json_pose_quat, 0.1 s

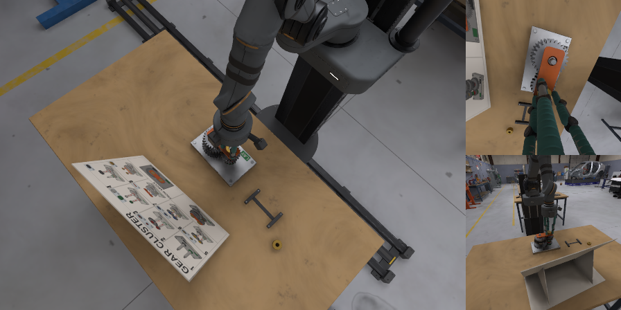R 500 35 140, 0 0 -100, -54 -84 0, 38. Base. Camera 721 246 953, -24 -22 -94, -74 67 3
{"arm": {"position": [0.500, 0.035, 0.140], "rotation": [0.001, -0.959, 0.284, -0.001], "gripper": 0.038}, "base": [0.000, 0.000, 0.000]}

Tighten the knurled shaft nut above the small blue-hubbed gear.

{"arm": {"rotation": [0.000, -0.998, 0.060, -0.001], "gripper": 0.037}}
